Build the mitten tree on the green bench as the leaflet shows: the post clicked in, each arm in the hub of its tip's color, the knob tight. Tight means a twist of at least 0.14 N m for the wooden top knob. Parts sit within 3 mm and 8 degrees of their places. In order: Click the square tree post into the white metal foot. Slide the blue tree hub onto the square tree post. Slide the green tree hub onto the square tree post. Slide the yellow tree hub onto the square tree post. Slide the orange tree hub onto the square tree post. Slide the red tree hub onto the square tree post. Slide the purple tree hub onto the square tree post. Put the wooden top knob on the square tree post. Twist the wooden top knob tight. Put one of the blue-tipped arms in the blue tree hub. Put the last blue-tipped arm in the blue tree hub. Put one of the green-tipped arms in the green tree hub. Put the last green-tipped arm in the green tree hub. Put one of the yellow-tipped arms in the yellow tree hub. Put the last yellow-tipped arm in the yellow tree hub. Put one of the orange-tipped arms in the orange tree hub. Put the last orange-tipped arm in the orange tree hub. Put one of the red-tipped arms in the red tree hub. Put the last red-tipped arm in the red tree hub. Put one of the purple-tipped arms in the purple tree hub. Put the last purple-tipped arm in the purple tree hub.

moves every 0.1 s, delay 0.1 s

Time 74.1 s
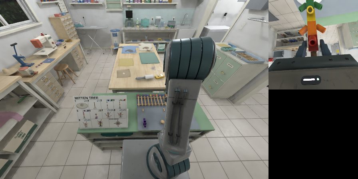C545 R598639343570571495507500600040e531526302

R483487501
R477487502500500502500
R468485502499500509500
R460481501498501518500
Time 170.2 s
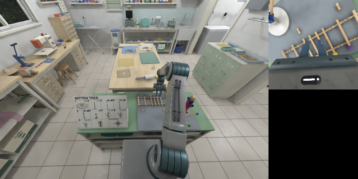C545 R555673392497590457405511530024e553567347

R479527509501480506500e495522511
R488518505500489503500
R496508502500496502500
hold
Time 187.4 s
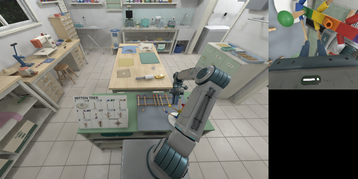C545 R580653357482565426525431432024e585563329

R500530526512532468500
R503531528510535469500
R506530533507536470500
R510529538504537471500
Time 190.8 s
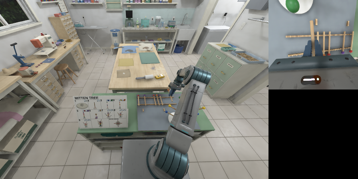C545 R585662388459587471412454487009e585565331

R511446466524493533500
R520451467526494527500
R524463469524497519500e530489449
R523477473520499513500
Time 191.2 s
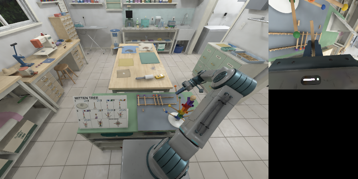C545 R589642376430570490437432462009e597558314

R516491480512500507500
R508500486505500503500
R501502494
hold
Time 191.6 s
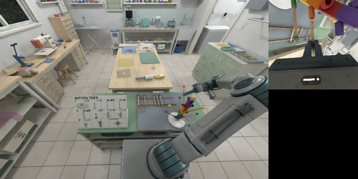C545 R596636367421562503446433448009e603556300

hold
R500500500
R500499499
R499499497501499500500
R499500497
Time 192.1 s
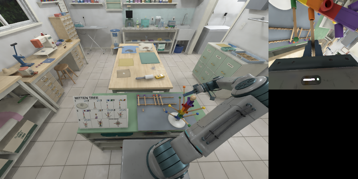C545 R596636367421562502446433448009e603556300

R499501497
R500502497
R500503497
R500503496
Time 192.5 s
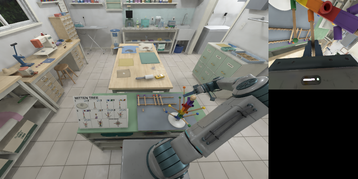C545 R596637365421562502447434447009e603555299

R499504496
R499504495
R500503495
R500503495
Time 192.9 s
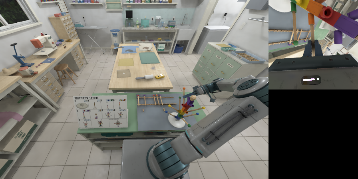C545 R596639363421562502447434447009e604555298

R500504496
R499504496
R499504496
R500504495
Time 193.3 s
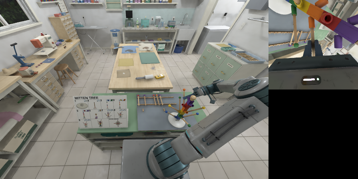C545 R596640362421562502447434447009e604555298

R500503496
hold
hold
R500500500500500500500
hold
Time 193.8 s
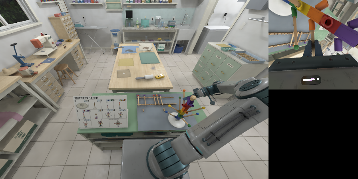C545 R596641361421562503446434447009e604555297

hold
hold
R500500500500500500515
hold
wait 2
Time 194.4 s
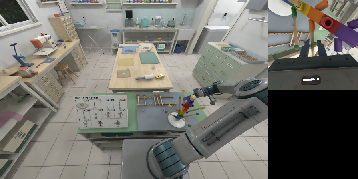C545 R596641361421562503446434447024e604555297

R501499500
R506495499
R513490499499500499500
R520484502499500497500
R524479510498501494500
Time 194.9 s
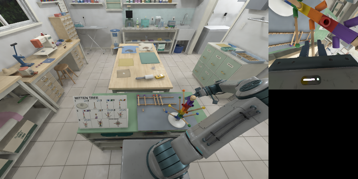C545 R601637361422563502445435448024e604555297

R527475525495504488500
R525475540493507482500
R513483548491508479500
R498495547489508479500
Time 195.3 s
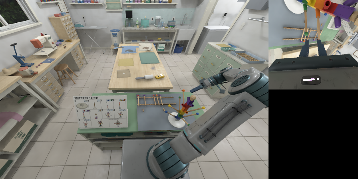C545 R610628373436577502430443457024e600554303

R479511542488508482500
R465524534487507486500
R457534525487506489500
R456539519488505489500
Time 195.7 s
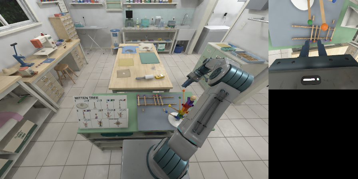C545 R600634389455589492414455474024e590554317

R457543514488504489500
R458545510488504488500
R460548508488503486500
R463549507489503485500
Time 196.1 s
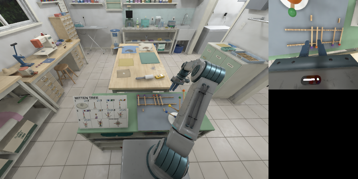C545 R580655395472593476406469488024e575560334

R465551506489503483500
R468551505490503483500
R471547504491503484500
R478540502493502486500
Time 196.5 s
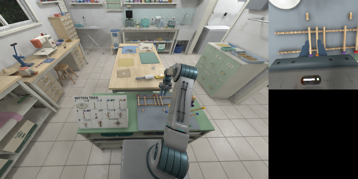C545 R568674396491593464401488495024e564568344

R486528501495501491500
R493517501498500495500
R498508500
hold
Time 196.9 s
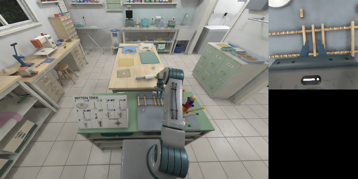C545 R562685397501591458400500497024e554579352

hold
hold
R500506500
R500513500500501500500
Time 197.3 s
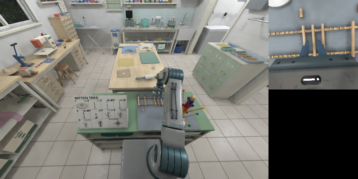C545 R562686397501591458400500497024e554578352

R500519500
R500520500
R499516499
R500508500500500500476
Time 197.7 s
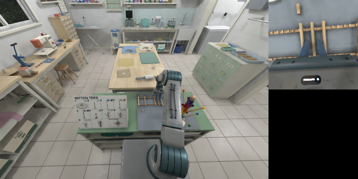C545 R562693397501591458400500498024e554583354

R500503500
hold
hold
R500499500
R500494500
